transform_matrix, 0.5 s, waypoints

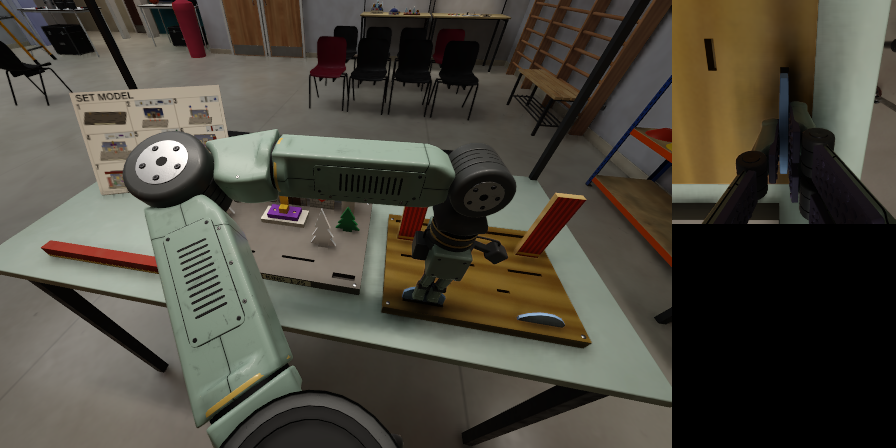R 455 -246 44, 0 0 -100, -91 42 0, 5. Base. Camera 236 -19 467, 71 -17 -69, -23 -97 0
matrix: -0.418 -0.908 0.003 0.455 -0.908 0.418 0.001 -0.246 -0.003 -0.003 -1.000 0.044; gripper: 0.005
base: 0.000 0.000 0.000

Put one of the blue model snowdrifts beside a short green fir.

matrix: -0.418 -0.908 0.001 0.565 -0.908 0.418 0.004 -0.076 -0.004 0.000 -1.000 0.064; gripper: 0.000
